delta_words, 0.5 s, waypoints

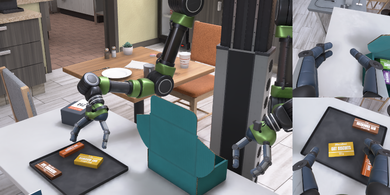R -227 730 1243, -25 76 -60, -95 -6 31, 113, tips 0 -66 146, 12 64 147, -12 64 147. L 295 646 941, -49 69 -53, -74 0 68, 44, tips 0 31 145, 12 -30 147, -12 -30 147. Base. Camera 825, 0 40 92, 100 1 0

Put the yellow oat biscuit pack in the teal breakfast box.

R left 5 down 72 near 15 tipaway 0 open 1t500500500i500500500m500499500 L right 0 open 1t500500500i500500500m500500500 B500500500
